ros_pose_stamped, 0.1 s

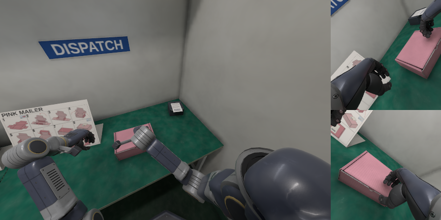R 489 -52 924, 9 -1 -100, 100 -5 9, 38, tips 15 22 124, 21 74 125, 4 76 126, -13 75 122, -28 77 109. L 540 185 969, 15 -4 -99, -86 48 -15, 17, tips 15 -32 124, 21 -63 125, 4 -64 125, -12 -62 122, -27 -64 109. Base. Camera 110 -34 1456, 69 -31 -65, -41 -91 0
right_pose: {position: {x: 0.4895, y: -0.0517, z: 0.9244}, orientation: {x: 0.724, y: 0.689, z: 0.027, w: 0.035}}
right_gripper: {position: 0.0377}
right_thumb: {thumb_x: 0.0152, thumb_y: 0.0219, thumb_z: 0.1240}
right_index: {index_x: 0.0210, index_y: 0.0737, index_z: 0.1252}
right_middle: {middle_x: 0.0037, middle_y: 0.0755, middle_z: 0.1256}
right_ring: {ring_x: -0.0127, ring_y: 0.0754, ring_z: 0.1218}
right_little: {little_x: -0.0275, little_y: 0.0773, little_z: 0.1091}
left_pose: {position: {x: 0.5399, y: 0.1853, z: 0.9690}, orientation: {x: -0.507, y: 0.858, z: -0.056, w: 0.056}}
left_gripper: {position: 0.0173}
left_thumb: {thumb_x: 0.0150, thumb_y: -0.0315, thumb_z: 0.1240}
left_index: {index_x: 0.0208, index_y: -0.0635, index_z: 0.1251}
left_middle: {middle_x: 0.0041, middle_y: -0.0643, middle_z: 0.1255}
left_ring: {ring_x: -0.0120, ring_y: -0.0618, ring_z: 0.1215}
left_little: {little_x: -0.0271, little_y: -0.0637, little_z: 0.1093}
base: {forward: 0.0000, left: 0.0000, turn_left: 0.000}

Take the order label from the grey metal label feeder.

right_pose: {position: {x: 0.4915, y: -0.0895, z: 0.9538}, orientation: {x: 0.723, y: 0.688, z: 0.039, w: 0.043}}
right_gripper: {position: 0.0344}
right_thumb: {thumb_x: 0.0152, thumb_y: 0.0279, thumb_z: 0.1240}
right_index: {index_x: 0.0210, index_y: 0.0727, index_z: 0.1252}
right_middle: {middle_x: 0.0037, middle_y: 0.0755, middle_z: 0.1246}
right_ring: {ring_x: -0.0127, ring_y: 0.0714, ring_z: 0.1218}
right_little: {little_x: -0.0275, little_y: 0.0733, little_z: 0.1090}
left_pose: {position: {x: 0.5503, y: 0.1772, z: 0.9670}, orientation: {x: -0.442, y: 0.896, z: -0.029, w: 0.035}}
left_gripper: {position: 0.0107}
left_thumb: {thumb_x: 0.0154, thumb_y: -0.0338, thumb_z: 0.1246}
left_index: {index_x: 0.0208, index_y: -0.0595, index_z: 0.1251}
left_middle: {middle_x: 0.0041, middle_y: -0.0593, middle_z: 0.1255}
left_ring: {ring_x: -0.0120, ring_y: -0.0567, ring_z: 0.1215}
left_little: {little_x: -0.0271, little_y: -0.0587, little_z: 0.1094}
